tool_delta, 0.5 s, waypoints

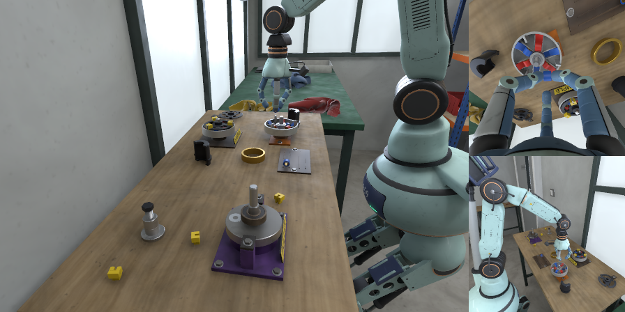R 125 269 913, -1 100 -3, -91 -2 -41, 28, tips 0 -15 146, 15 8 147, -30 17 147. Base. Camera 388, -1 44 90, 100 3 0

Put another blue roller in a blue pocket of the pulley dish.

R464490525500499515498t500501500i499499500m500501500 B500500500
